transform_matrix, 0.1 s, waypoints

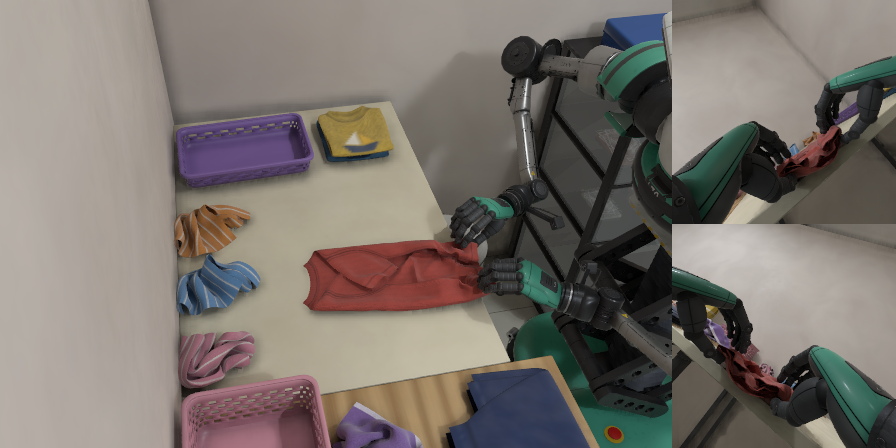R 466 -94 789, 76 38 -52, 47 24 85, 23, tips 15 27 125, 21 65 125, 4 65 125, -13 64 122, -28 65 109. L 459 16 791, 75 -40 -53, -47 25 -85, 22, tips 15 -28 124, 21 -65 125, 4 -65 125, -12 -64 122, -28 -65 109. Base. Camera 921 792 1772, -14 -71 -69, -98 19 0
right matrix: -0.452 0.465 0.761 0.466 0.892 0.243 0.382 -0.094 -0.007 0.851 -0.525 0.789; gripper: 0.023; thumb: 0.015 0.027 0.125; index: 0.021 0.065 0.125; middle: 0.004 0.065 0.125; ring: -0.013 0.064 0.122; little: -0.028 0.065 0.109
left matrix: -0.472 -0.467 0.748 0.459 -0.882 0.246 -0.402 0.016 0.003 -0.849 -0.528 0.791; gripper: 0.022; thumb: 0.015 -0.028 0.124; index: 0.021 -0.065 0.125; middle: 0.004 -0.065 0.125; ring: -0.012 -0.064 0.122; little: -0.028 -0.065 0.109
base: 0.000 0.000 0.000

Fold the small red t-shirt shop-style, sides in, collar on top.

right matrix: -0.455 0.464 0.760 0.464 0.891 0.245 0.383 -0.094 -0.009 0.851 -0.525 0.786; gripper: 0.014; thumb: 0.015 0.032 0.125; index: 0.021 0.060 0.125; middle: 0.004 0.060 0.125; ring: -0.013 0.059 0.122; little: -0.028 0.060 0.109
left matrix: -0.471 -0.467 0.748 0.457 -0.882 0.246 -0.402 0.018 0.004 -0.849 -0.528 0.789; gripper: 0.012; thumb: 0.015 -0.036 0.124; index: 0.021 -0.061 0.125; middle: 0.004 -0.060 0.125; ring: -0.012 -0.059 0.122; little: -0.028 -0.060 0.109
